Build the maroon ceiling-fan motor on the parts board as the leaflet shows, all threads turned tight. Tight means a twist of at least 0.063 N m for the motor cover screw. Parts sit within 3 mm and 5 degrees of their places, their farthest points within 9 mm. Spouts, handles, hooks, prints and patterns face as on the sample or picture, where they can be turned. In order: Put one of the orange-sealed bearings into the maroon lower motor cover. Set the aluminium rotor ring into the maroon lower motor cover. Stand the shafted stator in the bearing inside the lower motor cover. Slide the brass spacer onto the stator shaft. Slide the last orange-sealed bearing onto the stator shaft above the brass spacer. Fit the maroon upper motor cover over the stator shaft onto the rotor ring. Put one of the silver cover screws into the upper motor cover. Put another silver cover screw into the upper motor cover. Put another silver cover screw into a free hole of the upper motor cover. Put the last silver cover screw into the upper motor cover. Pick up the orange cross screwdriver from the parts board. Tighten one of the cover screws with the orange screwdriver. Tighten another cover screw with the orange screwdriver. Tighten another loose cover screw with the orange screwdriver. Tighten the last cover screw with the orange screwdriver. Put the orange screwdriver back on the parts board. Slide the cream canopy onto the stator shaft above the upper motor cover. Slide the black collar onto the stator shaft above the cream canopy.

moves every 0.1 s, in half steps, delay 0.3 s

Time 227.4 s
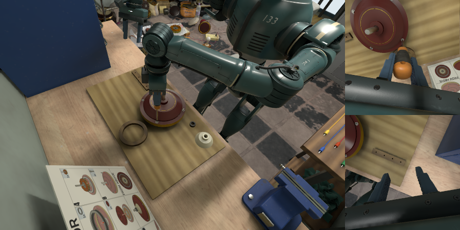C555 R463623435488594468406500534054e500583520 L495617348498600500507500400030e567573326

L500498500500394500500e502488502
L500500500500394500500
L500500502500394500500
L502500502498394500500
L502498500498394500500
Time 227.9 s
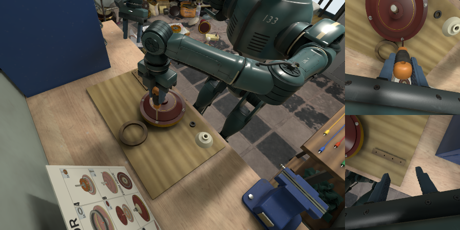C555 R463622435488594468406500534054e500583520 L495616348499600498584500446030e567571327

L500500500500394500500
L500500500500394500500
L500500500498394500500
L500500500498394500500
L500500500500392500500
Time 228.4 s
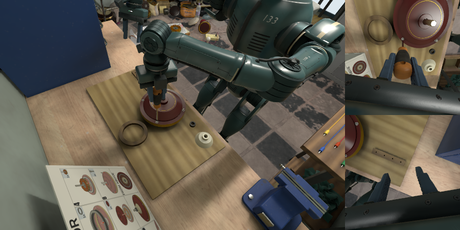C555 R463622435488594468406500534054e500583520 L495616348501600498590500544030e566570328

L500498500500394500500
L500498500498394500500
L500500500498394500500
L500500500498394500500
L500500500498394500500
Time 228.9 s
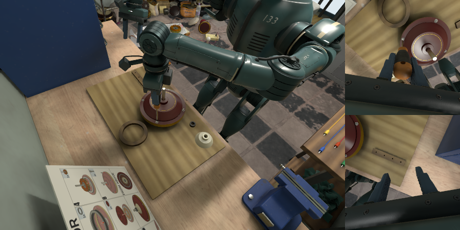C555 R463622435488594468406500534054e500583520 L495616348502600500510500600030e566569328

L500500502500394500500
L500500502500394500500
L500498500498394500500e504486500
L500498500498394500500
L500498500500400500500
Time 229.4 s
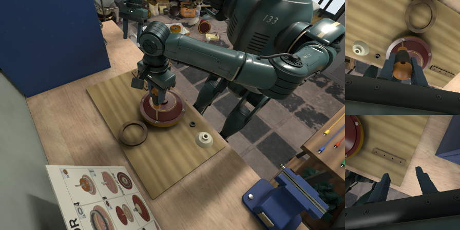C555 R463622435488594468406500534054e500583520 L495616348501600501420500561030e566568328

L500500500500438500500
L500500500500480500500
hold
L500500500500500500500
hold
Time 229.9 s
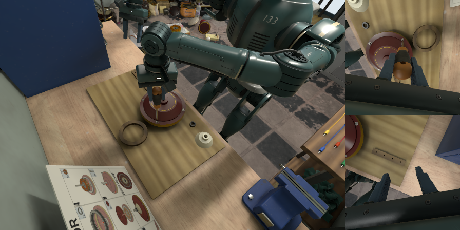C555 R463622435488594468406500534054e500583520 L495616348500600502403500478030e567566327

L500506500
L500512502500508500500
L500508500500546500500
L500502500500586500500
L502502500500602500500
L502502500502606500500
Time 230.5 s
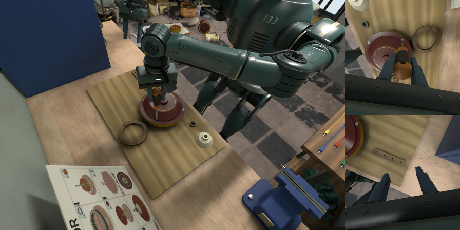C555 R463622435488594468406500534054e500583520 L495617348500600502402500479030e567566327

L500502498502608500500
L500502500500608500500
L500502500500606500500
L500502500500606500500
L500502498500606500500
